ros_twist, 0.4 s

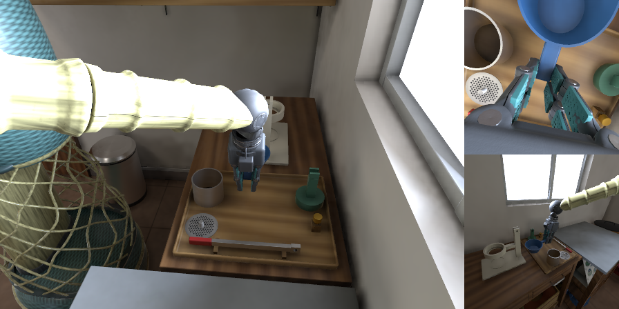R 772 -180 102, 0 19 -98, 100 2 0, 21. Base. Camera 812 -774 655, -10 78 -62, 99 11 -2

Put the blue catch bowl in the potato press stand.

twist: {linear: {x: -0.170, y: 0.170, z: 0.025}, angular: {x: -0.01, y: 0.02, z: -0.91}}
gripper: {position: 0.001}
cmd_vel: {linear: {x: 0.000, y: 0.000}, angular: {z: 0.000}}
